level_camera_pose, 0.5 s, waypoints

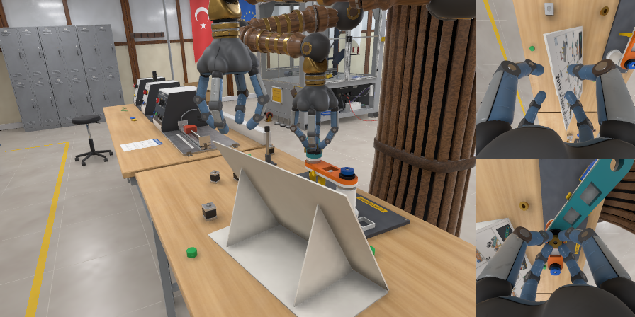R 219 301 967, 0 100 0, 94 0 -35, 22, tips 0 -21 178, 21 0 178, 0 21 179, -21 0 179. L -24 164 728, 0 100 0, 37 0 93, 70, tips 0 45 179, 45 0 179, 0 -45 178, -45 0 179. Base. Camera 491, -2 33 94, 100 6 0
R555575492500600500594500465022t500500500i500500500m500500500r500500500 L494541432500600500537500593070t500500500i500500500m500500500r500500500 B500500500

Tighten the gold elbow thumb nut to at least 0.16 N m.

R555575492500600500527500404008t500507496i489501494m500488494r511500495 Lt500500499
